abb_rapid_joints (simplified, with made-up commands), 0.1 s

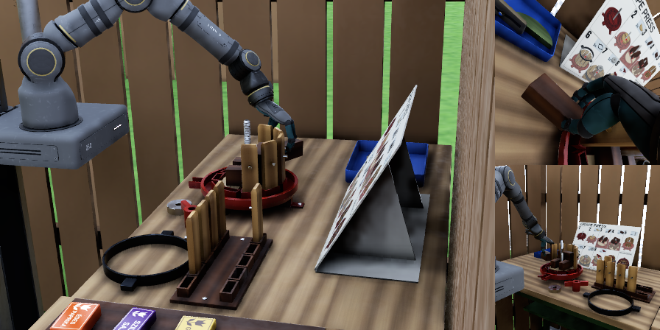R joints -29 52 -7 81 -47 34 89, 589 154 98, -3 -3 -100, 89 -45 -1, 25, tips 13 20 104, 21 58 105, 5 58 105. Torso joints 577. Base. Camera 984 -1471 670, -27 90 -35, 96 27 -4
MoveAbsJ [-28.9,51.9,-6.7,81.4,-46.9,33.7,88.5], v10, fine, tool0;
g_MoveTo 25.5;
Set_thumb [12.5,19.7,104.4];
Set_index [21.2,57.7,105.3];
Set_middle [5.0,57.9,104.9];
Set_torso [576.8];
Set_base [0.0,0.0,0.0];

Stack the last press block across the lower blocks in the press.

MoveAbsJ [-30.5,39.5,-4.5,93.0,-45.9,38.4,83.2], v500, fine, tool0;
g_MoveTo 10.9;
Set_thumb [17.5,57.8,85.9];
Set_index [17.6,36.2,97.3];
Set_middle [4.3,38.2,96.1];
Set_base [0.0,0.1,0.0];
